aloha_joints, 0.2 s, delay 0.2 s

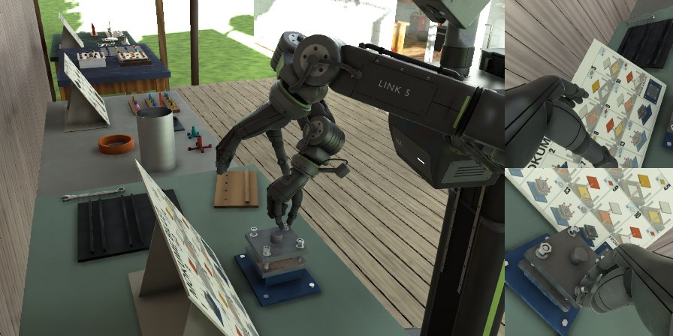R joints 108 4 -112 108 61 -63 96, 448 111 100, 0 0 -100, 94 35 0, 2, tips 11 29 105, 15 50 106, 6 38 63, -8 35 56, -18 34 51. L joints 131 61 -110 99 101 -68 18, 539 272 312, 0 0 -100, -94 34 0, 81, tips 13 10 103, 18 -89 104, 3 -90 105, -11 -90 102, -24 -88 86. Torso joints 687. Base. Camera 641 927 619, -13 -90 -42, -99 15 0
[2.293, 1.057, -1.927, 1.727, 1.755, -1.178, 0.319, 1.00, 0.013, 0.010, 0.103, 0.018, -0.089, 0.104, 0.003, -0.090, 0.105, -0.011, -0.090, 0.102, -0.024, -0.088, 0.086, 1.888, 0.070, -1.952, 1.885, 1.064, -1.108, 1.675, 0.03, 0.011, 0.029, 0.105, 0.015, 0.050, 0.106, 0.006, 0.038, 0.063, -0.008, 0.035, 0.056, -0.018, 0.034, 0.051, 0.687, 0.000, 0.000, 0.000]

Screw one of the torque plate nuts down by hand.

[2.294, 1.057, -1.927, 1.727, 1.755, -1.178, 0.319, 1.00, 0.013, 0.010, 0.103, 0.018, -0.089, 0.104, 0.003, -0.090, 0.105, -0.011, -0.090, 0.102, -0.024, -0.088, 0.086, 1.888, 0.071, -1.952, 1.885, 1.064, -1.108, 1.675, 0.09, 0.015, 0.025, 0.105, 0.012, 0.054, 0.106, 0.006, 0.037, 0.063, -0.008, 0.035, 0.056, -0.018, 0.034, 0.050, 0.687, 0.000, 0.000, 0.000]
